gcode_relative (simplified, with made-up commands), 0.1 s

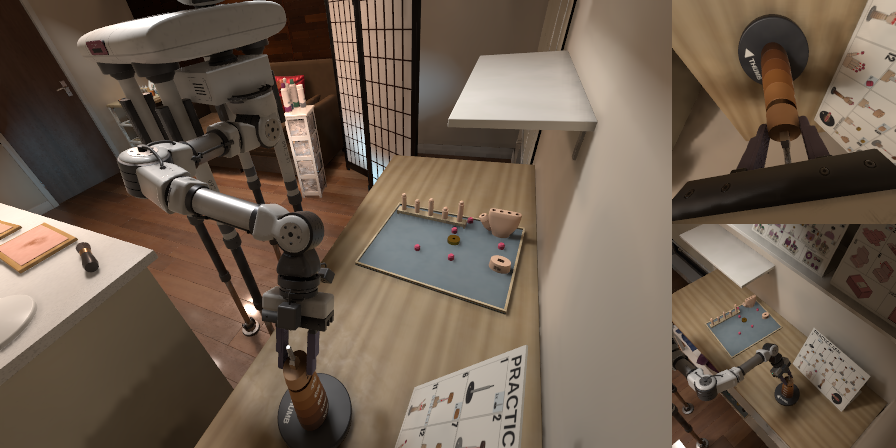R 734 -385 192, 21 -49 -84, 91 40 -1, 41. Base. Camera 1012 -512 680, -57 56 -60, 76 63 -14

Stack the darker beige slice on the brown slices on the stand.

G91 G1 X-0.5 Y0.1 Z-1.2 A0.0 B0.0 C0.0 S31.1
